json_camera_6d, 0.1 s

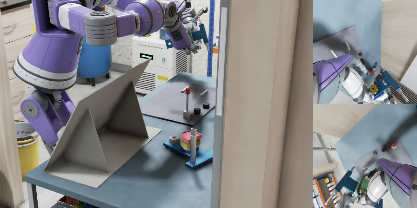R 117 -249 1891, 24 -14 96, 30 95 6, 52, tips 16 14 124, 23 81 125, 6 80 125, -10 43 56. L 140 -263 2009, -24 14 -96, -31 -95 -6, 57, tips 15 -11 124, 24 -83 125, 7 -83 126, -10 -41 66. Base. Camera 798, 0 -92 -40
{"right": {"position": [0.117, -0.249, 1.891], "rotation": [0.921, -0.278, -0.274, 0.305, 0.951, 0.060], "gripper": 0.052, "thumb": [0.016, 0.014, 0.124], "index": [0.023, 0.081, 0.125], "middle": [0.006, 0.080, 0.125], "ring": [-0.010, 0.043, 0.056]}, "left": {"position": [0.140, -0.263, 2.009], "rotation": [0.922, -0.280, -0.267, -0.306, -0.950, -0.059], "gripper": 0.057, "thumb": [0.015, -0.011, 0.124], "index": [0.024, -0.083, 0.125], "middle": [0.007, -0.083, 0.126], "ring": [-0.010, -0.041, 0.066]}, "base": [0.000, 0.000, 0.000]}

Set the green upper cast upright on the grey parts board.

{"right": {"position": [0.117, -0.249, 1.890], "rotation": [0.920, -0.278, -0.275, 0.305, 0.950, 0.063], "gripper": 0.037, "thumb": [0.019, 0.043, 0.117], "index": [0.023, 0.064, 0.123], "middle": [0.006, 0.066, 0.122], "ring": [-0.010, 0.043, 0.056]}, "left": {"position": [0.139, -0.263, 2.004], "rotation": [0.922, -0.280, -0.267, -0.306, -0.950, -0.059], "gripper": 0.057, "thumb": [0.015, -0.011, 0.124], "index": [0.024, -0.083, 0.125], "middle": [0.007, -0.083, 0.126], "ring": [-0.010, -0.041, 0.066]}, "base": [0.000, 0.000, 0.000]}
